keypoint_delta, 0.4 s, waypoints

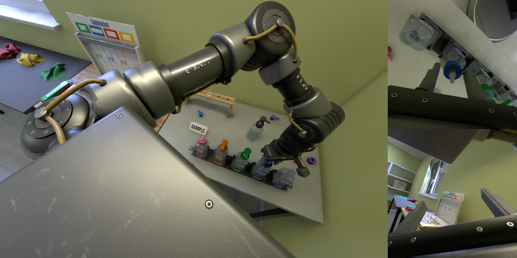R -55 445 123, -53 -50 68, 83 -47 29, 110. L 304 567 214, 0 100 0, -100 0 -7, 48. Base. Head 43 56. Camera 707, 0 83 55, 100 0 0

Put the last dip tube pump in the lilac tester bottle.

R499500500 L492423515515499502483499500 B500500500 E500500
